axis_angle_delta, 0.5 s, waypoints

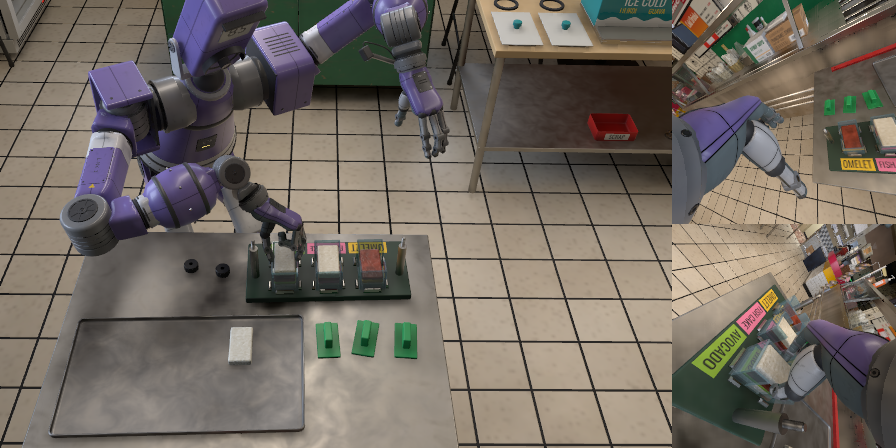R 478 1 903, 32 -17 -93, 45 89 0, 26, tips 15 18 124, 15 74 125, 7 44 67, -10 42 60. L 500 294 1133, 0 0 -100, -100 0 0, 96, tips 15 12 123, 21 -106 124, 4 -106 125, -13 -107 122. Base. Camera 1419 -445 2019, -61 37 -70, 50 87 3

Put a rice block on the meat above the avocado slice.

right position: -0.1 0.0 -0.9; gripper: 2.9; thumb: 0.1 -0.3 0.0; index: 0.0 0.3 0.0; middle: 0.0 0.0 0.0; ring: 0.0 0.0 0.0
left position: 0.0 0.0 0.0
base: 0.0 0.0 0.0
